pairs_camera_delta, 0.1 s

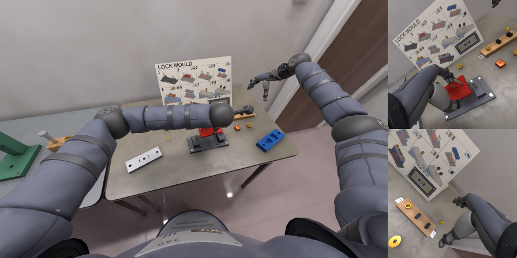R 344 -196 705, 0 64 77, -47 -68 56, 96, tips 15 -12 123, 21 106 124, 4 106 125, -13 107 122, -28 104 102. L 81 -5 583, 7 60 80, 24 77 -60, 50, tips 15 -12 124, 24 -77 125, 6 -77 125, -10 -43 56, -22 -41 51. Camera 563, 0 -63 -77

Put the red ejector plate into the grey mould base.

R: position x=+0 y=+0 z=-1 | L: position x=-1 y=+22 z=+27 rotation rx=+0.0 ry=+0.1 rz=-0.1 grip=-15 thumb thumb_x=+2 thumb_y=-26 thumb_z=-4 index index_x=-1 index_y=+13 index_z=-2 middle middle_x=+0 middle_y=+13 middle_z=-3 ring ring_x=+0 ring_y=+0 ring_z=+0 little little_x=+0 little_y=+0 little_z=+0
